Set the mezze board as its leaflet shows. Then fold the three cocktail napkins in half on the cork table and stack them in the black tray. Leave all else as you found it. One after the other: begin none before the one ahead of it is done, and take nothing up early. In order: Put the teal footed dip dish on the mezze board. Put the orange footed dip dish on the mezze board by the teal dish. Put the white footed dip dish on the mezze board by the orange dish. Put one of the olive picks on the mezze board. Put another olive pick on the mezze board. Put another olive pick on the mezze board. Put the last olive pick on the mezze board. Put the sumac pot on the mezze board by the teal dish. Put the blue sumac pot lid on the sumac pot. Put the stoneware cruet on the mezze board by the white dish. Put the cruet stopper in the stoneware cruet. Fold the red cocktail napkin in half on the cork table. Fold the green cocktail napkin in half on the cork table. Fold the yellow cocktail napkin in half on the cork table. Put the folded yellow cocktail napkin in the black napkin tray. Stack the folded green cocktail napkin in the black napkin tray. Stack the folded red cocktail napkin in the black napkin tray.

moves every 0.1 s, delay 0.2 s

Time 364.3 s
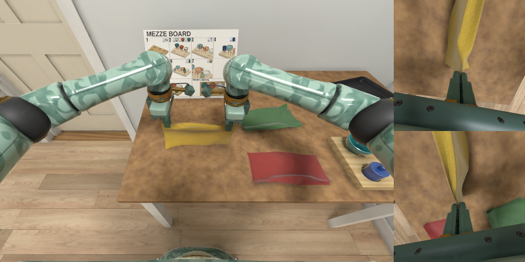C551 R528606343500600500507500600003e588555303 L474607347500600500493500400002e415555304 E500552

R500490508 L500490508500499501500
R500493505 L500493506
R500495504 L500495504
hold
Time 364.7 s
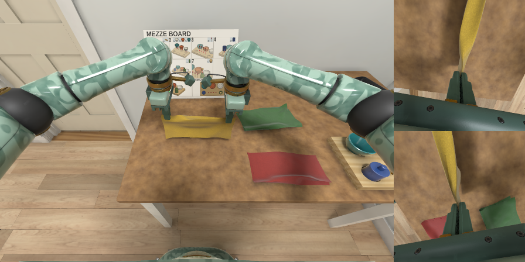C551 R528602348500600500507500600003e586552305 L474602352500600500493500400002e418552306 E500552

R500499500
hold
hold
hold
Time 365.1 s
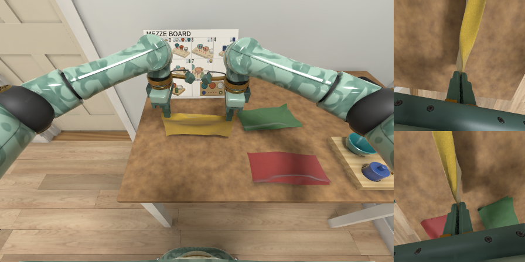C551 R528601349500600500507500600003e586551305 L474601352499600500493500400002e419551306 E500552

hold
hold
hold
hold
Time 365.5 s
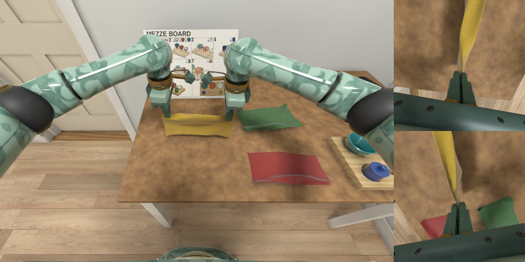C551 R528601348500600500507500600003e586551305 L474601352499600500493500400002e419551306 E500552

hold
hold
hold
hold
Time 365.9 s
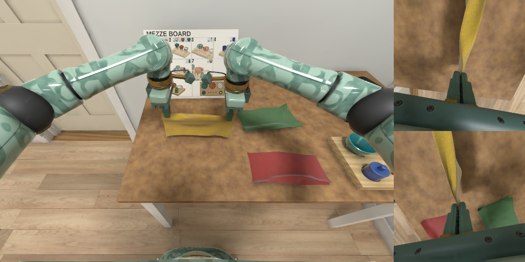C551 R528601348500600500507500600003e586551305 L474601352499600500493500400002e419551306 E500552

hold
hold
hold
hold
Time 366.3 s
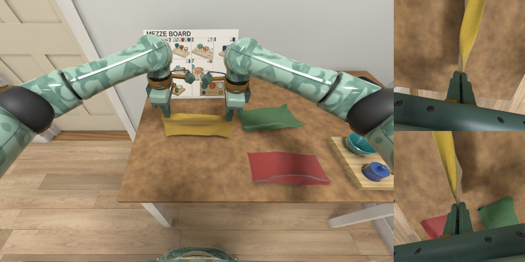C551 R528601348500600500507500600003e586551305 L473601352499600500493500400002e419551306 E500552

hold
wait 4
R500500498 L500500497
R500501496 L500501496
R500503493501499500500e504506497 L499503493
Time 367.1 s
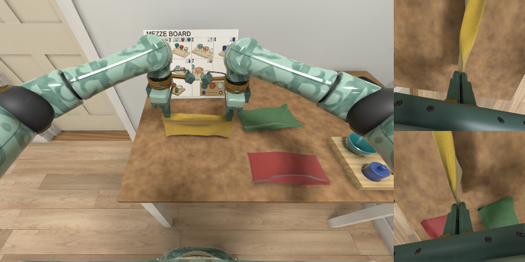C551 R528601348500600500507500600003e586551305 L474601352499600500493500400002e419551306 E500552

R500504491e505507497 L500504491501500499500
R501506488501500500500e507506496 L500506488
R500507486e508506495 L500507486501500500500
R500508484501500500500 L500508484501500500500
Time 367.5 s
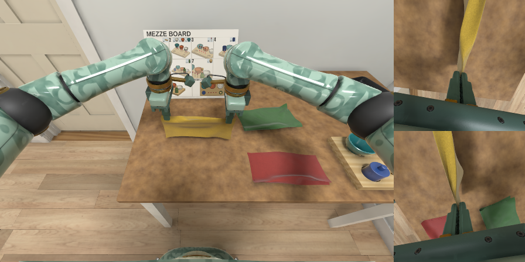C551 R528602346500600501506499600003e587553304 L473602350500600501493501400002e417552305 E500552

R500509483502500499500 L500509483502500500500
R500510483503500499500 L499509484503500500500
R500509484503500500500 L500509484503500500500
R500509484504500500500 L500510484504500500500e491512492
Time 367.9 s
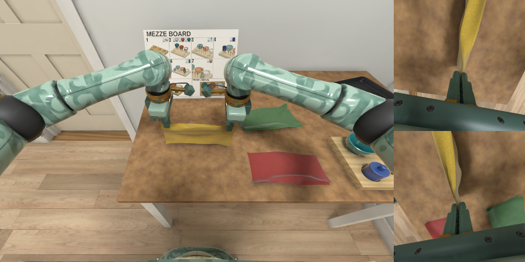C551 R528606340500600503507497600003e590556302 L473606344500600503493503400002e413554303 E500552

R500510483504500500500 L500510484505500500500
R500510484505500500500 L499510484505500500500
R500510485505500500500 L499510485505500499500
R500511486506499499500 L500511485505500499500
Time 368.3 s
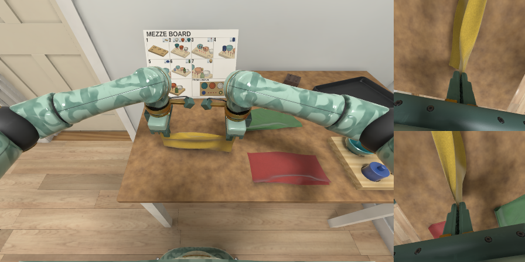C551 R528610333501600509507491599003e594559299 L473610337500600509493509401002e409559300 E500552

R500511486506500499500 L500512486506500500500
R500512486506500500500 L500512486507500500500
R500512486507500500500 L500512486507500500500
R500512486507500500500 L500512486506500500500
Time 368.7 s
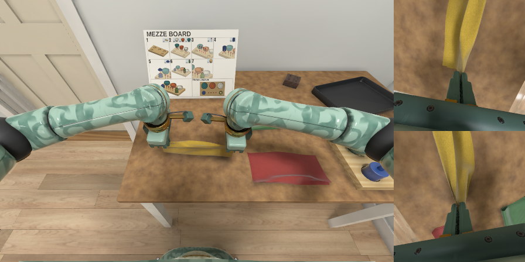C551 R528615328501599517507483598003e596562297 L474615331501599517493517402002e406563297 E500552

R500511486506500499500 L500512487506500499500
R500512486506500499500 L500512487506500499500
R500512486506500500500 L499512487507500500500
R501512487507500500500 L500512487507500500500
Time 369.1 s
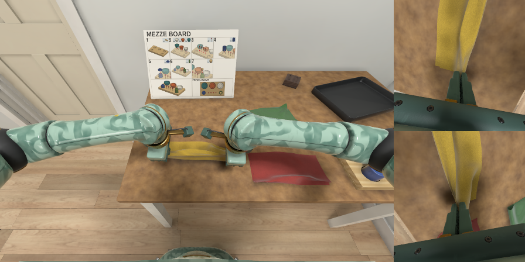C551 R528620322502596527507473596003e598567294 L474620326502596526494526404002e403567293 E500552

R501512487507500500500 L500512487506500500500
R500511487506500499500 L500511487506500500500
R499510488506500499500 L500510488506500500500
R500509490505500499500 L500509490505500499500
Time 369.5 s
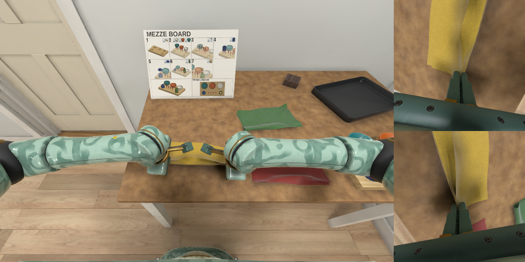C551 R528625317502593536507464593003e599572290 L474626320502594535494535407002e401572290 E500552

R500507492504499500500 L500507492504500499500
R500505494 L500505494503500500500
R500503496502500500500 L500503496
hold
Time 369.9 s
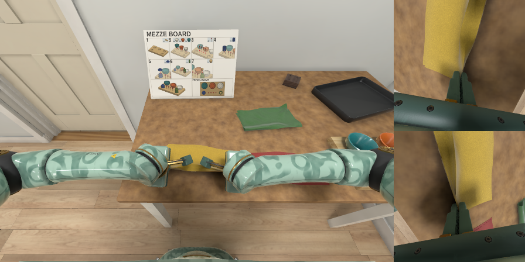C551 R528629313503591542506458590003e599576288 L474630316503591542494542410002e401576286 E500552

hold
hold
R500499499498500500535 L500499499499500500536
R500498497497500500500 L500498498497500500500
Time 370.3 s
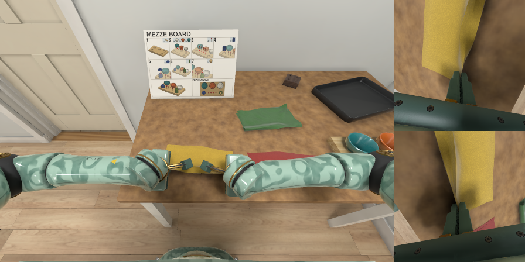C551 R528630312503590544506456590003e599577287 L474630315503590544494544410002e401577286 E500552

R501497495494500500500 L500497496494500500500
R501495494492500501500 L500496494492500501500
R500494495490500501500 L500494494490500501500
R500493497488500501500 L500493496488500501500
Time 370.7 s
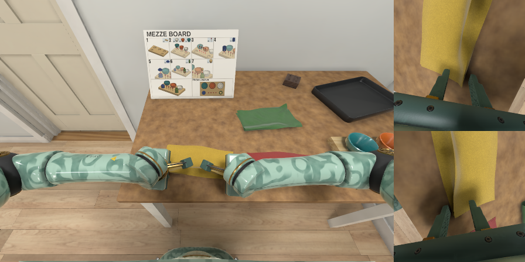C551 R528630310503592539506460592038e599576288 L474630314503592539494539408038e401576286 E500552

R500493500488500500500 L499492500488500501500
R500493502488500500500 L500492503488500501500
R500493503489500501500 L500493503489500501500
R500493503490501501500 L500493502490500500500
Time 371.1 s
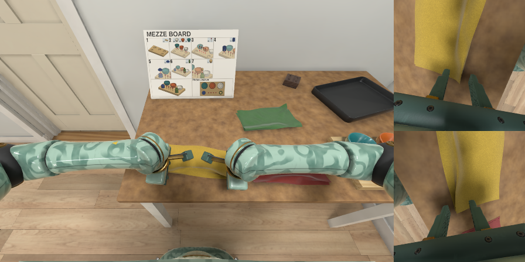C551 R528627309502597524506475597038e599572290 L473627313501597524493525403038e402572290 E500552

R500494502493501501500 L500494501493500500500
R500496501496500500500 L500496501495500500500
R500498500498500500500
hold
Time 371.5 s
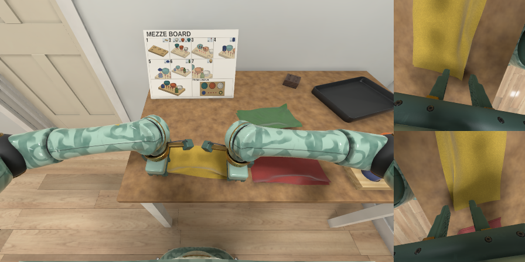C551 R528624310500599511507489599038e599568292 L473625314501599511494511401038e403569293 E500552

hold
hold
R500501500500500500494 L500501500500500500494
R500504499 L501504500
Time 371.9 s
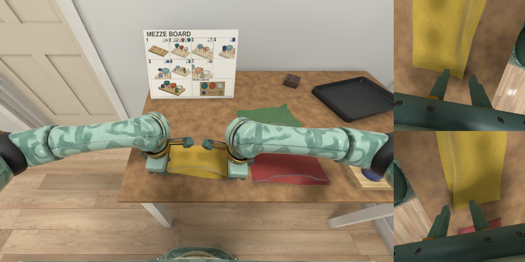C551 R528624311500600509507491599038e599568293 L473624314501600508493508401038e403568293 E500552

R499507499 L501507500500501500500
R498509499500501500500 L501509500
R498511499 L501511501501501500500
R499512499 L501512501501501500500
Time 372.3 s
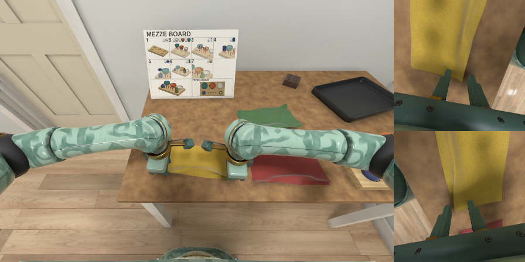C551 R528626310500600508507492599032e599569292 L474626314501600508493508401032e404569293 E500552

R500512498 L500512499500501500500
R500510499 L500510499
R500507500 L500508500
R500505500 L500505500
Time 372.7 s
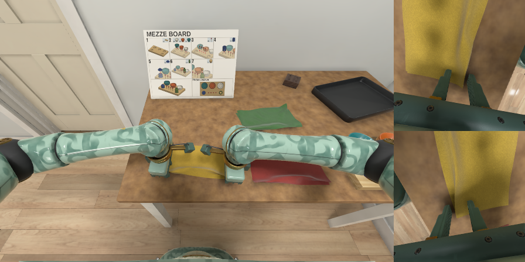C551 R528631310500600508508492599032e598572291 L474631315501600509491509401032e404572291 E500552

hold
R500501499
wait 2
R500501500500501500497 L500501500500500500497
hold
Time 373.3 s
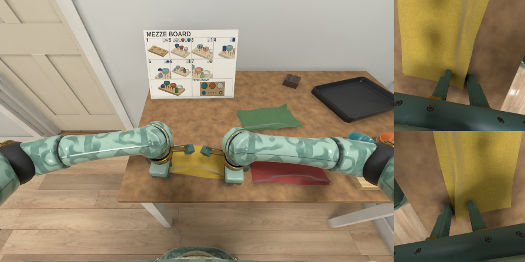C551 R527633310500600508508492599032e598573290 L474633315501600509491509401032e404573291 E500552

R500502501501500500497 L500501502500500500497
R500502502500500500497
L500501503501500500497
R500501504501500500497
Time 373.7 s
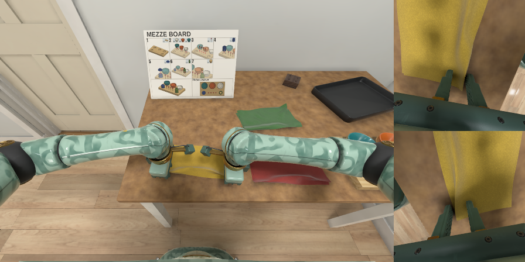C551 R527633310500600508508492599028e598573291 L474633315501600508491508401026e405573291 E500552

L501501503501500500497
R500501503501500500497
R500501503 L501501503500499500497
R500501503501501500497
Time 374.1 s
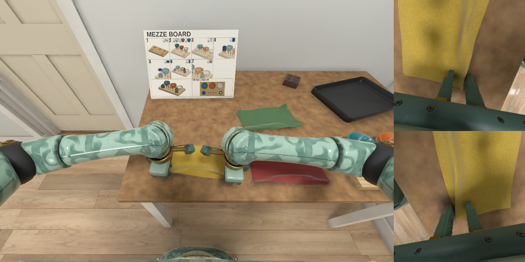C551 R527633311500600508508492599024e598573291 L474633315500600508491508401022e405573291 E500552

L500501503501500499497
R500501503500500500497
L500501502500500500497
R500501503501500500497 L500501503500500500500
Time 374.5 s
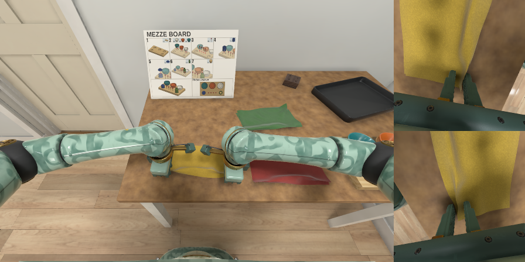C551 R527633311500600508509492599018e597573291 L474633316500600508491508401016e405573292 E500552

L500501503500500500497
R501501502500500500497
L500501502501500500497
R501501503500500500497
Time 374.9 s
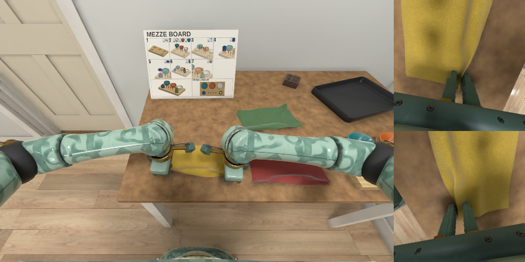C551 R527633312500600509508491599014e597573291 L474633316501600508491508401012e405573292 E500552

L500501502500500500497
L500501503
R500501502
hold
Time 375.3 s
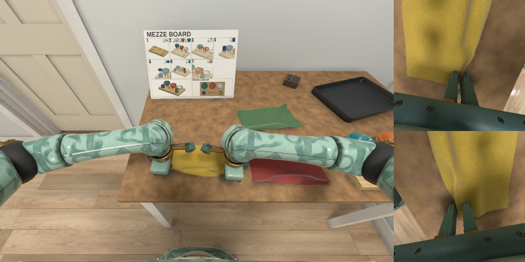C551 R528633313500600508508492599013e597573291 L474633317501600509491509401007e405573292 E500552

hold
hold
R500500501501500500497 L499501501500500500497
R500499501500500500497 L499499502
R501497502500500499497 L499498502
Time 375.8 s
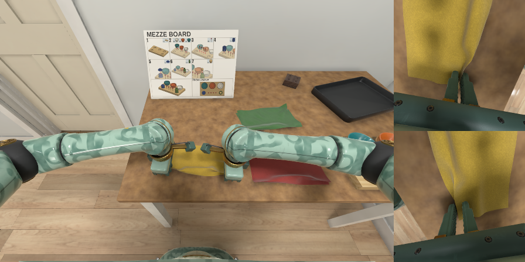C551 R528633313500600508508492599013e597573291 L474633317501600508491508401007e406573292 E500552

R501495503500500499497 L499496503
R500493502501500500500 L499494503501500500500
R500492502501500500497 L500493503502500500500
R500491502502500500500 L501492502
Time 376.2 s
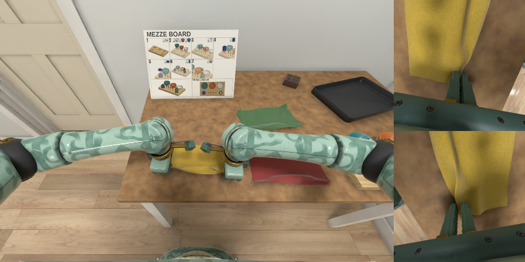C551 R528632313501600508508491599009e597572292 L474632317501600508491508401003e405572292 E500552

R500491502502500500497e501499501 L500491502502500500500
R500492502 L500491502
R500493502501500500500 L500493502501500500500
R500494502501500500506 L500494502
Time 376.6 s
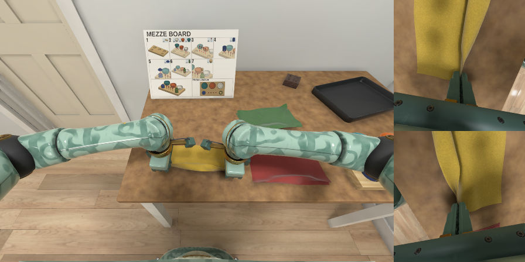C551 R528628314501599511508489599002e598570292 L474628318501599511491511401002e405570293 E500552

R501496501 L500496500
hold
hold
hold
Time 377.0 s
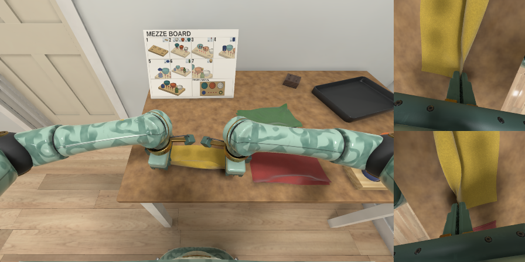C551 R528625315501599512508488599002e598569292 L474626319501599512491512401002e405569294 E500552

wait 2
R500498501 L501498501501500500500
R500495503501500500500 L501495503
R500491505 L500492505501500500500
R501488507502500500500 L500489507501500500500
R501483511 L501485510502500500500
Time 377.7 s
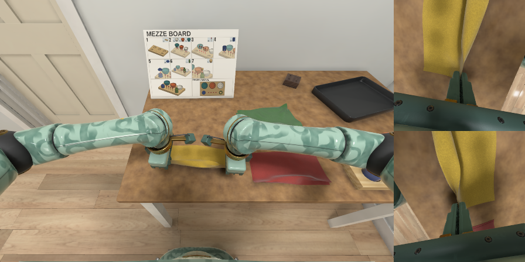C551 R528624315501599513508487599002e598569293 L474624320501599512491512401002e405568294 E500552

R501480513502501500500 L501482512502500500500
R501478515502500499500 L501480513502500500500
R501477516503500499500 L501479514503500499500
R501476517503500500500 L501478515
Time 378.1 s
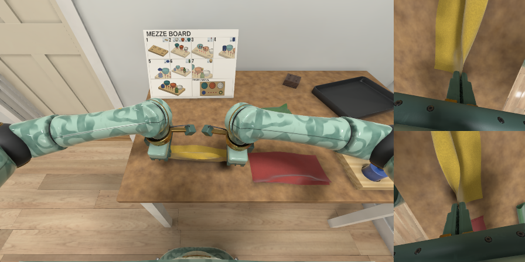C551 R528617320501599515509485598002e598564295 L475618324501599515491515401002e405565296 E500552

R502477517503500500500 L501479515502500500500
R502477518503500500500 L502479516503500500500
R501477518503500500500 L502480516503500500500e504492505
R501478519504500499500 L501479516503500500500
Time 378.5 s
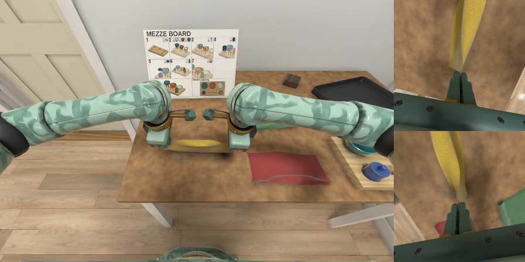C551 R529607327501598519508481598002e598558298 L475609331501598518491518402002e406560298 E500552

R501479519504500499500 L501479516503500500500
R500479520504499500500 L501479516503500500500
R499479521504497500500 L500480516503499500500
R498481522504496500500 L499480516504497500500
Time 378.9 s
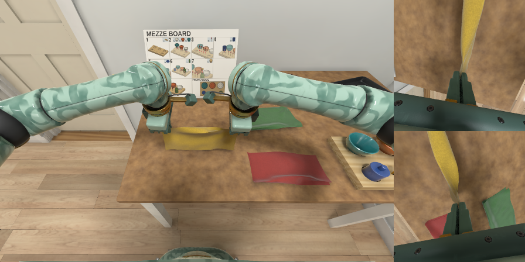C551 R529598335502597524508476597002e597552300 L476600338502598522492522403002e408555301 E500552

R498481523505495500500e494498503 L499479517505495500500
R498482523505495500500 L499479517506494500500
R498482522505495500500 L498479516506494500500
R498483521505496500500 L497481515505495500500
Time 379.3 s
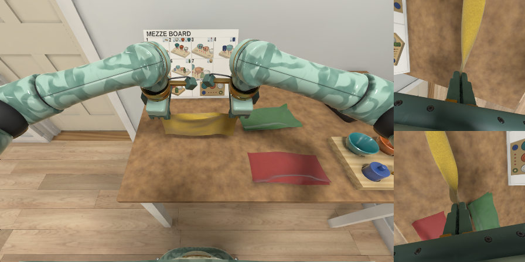C551 R529590345500596529502471596002e595550302 L476592345500596528496528404002e409550303 E500552

R498484520504496500500 L497481515505495500500
R497486517504496500500 L498484512504496500500
R498488514503497500500 L498487509503497500500
R499492509502498500500 L499491506503498500500
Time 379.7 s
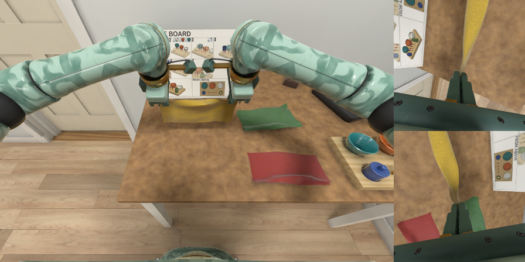C551 R528583354498594535496465594002e592548303 L474584351498594535504535406002e410546304 E500552

R499495506 L499493504502498500500
R500498503501499500500
R500499500 L500499500
hold
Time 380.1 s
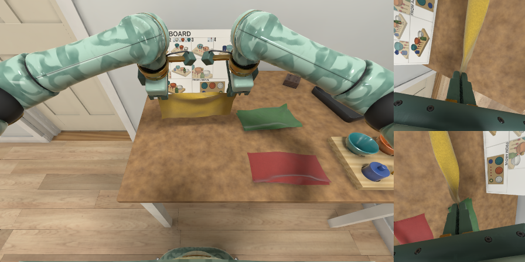C551 R527580358497593537494463593002e590547304 L474581354497593537507537408002e411543305 E500552

hold
hold
hold
hold
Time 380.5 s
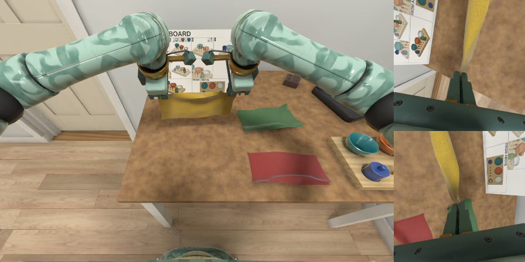C551 R527580358497593537493463592002e590547304 L474581354497593537507537408002e411543305 E500552

hold
hold
hold
hold
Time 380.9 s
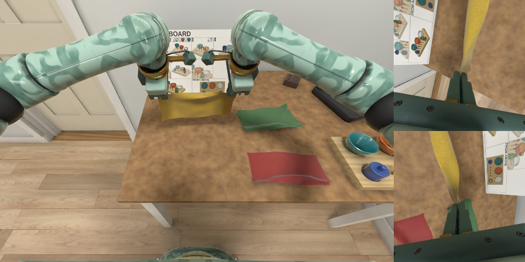C551 R527580358497593537493463593002e590547304 L474581354497593537507537408002e411543305 E500552

hold
hold
hold
hold
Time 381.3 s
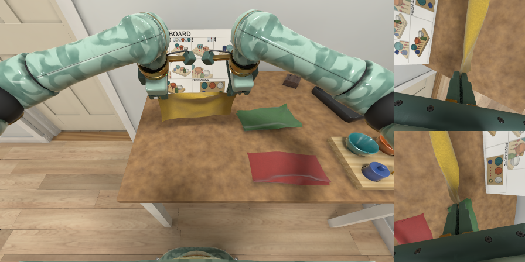C551 R527580358497593537493463593002e590547304 L474581354497593537507537407002e411543305 E500552

hold
hold
hold
hold
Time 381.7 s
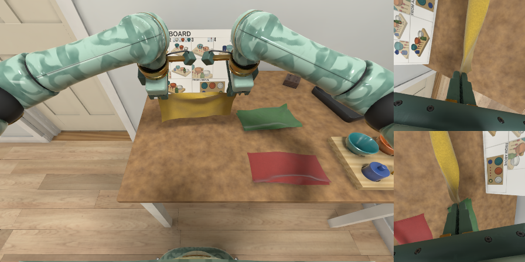C551 R527580358497593537493463593002e590547304 L474581354497593537507537407002e411543305 E500552

hold
B500499500
B501494500
B502488501
B503481501
B503475501
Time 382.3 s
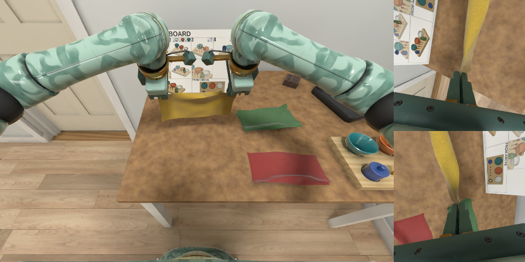C551 R528580358497593537493463593002e591547304 L474581354497593537507537408002e412543305 E500552

B504469501
B505464501
B506458501
B507453502
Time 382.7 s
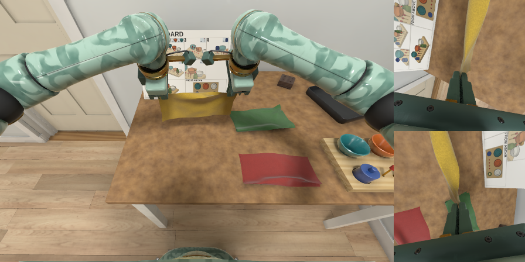C551 R528580358497593537493463593002e591547304 L474581354497593537507537408002e411543305 E500552

B508448502
B508443502
B508439502
B509436502
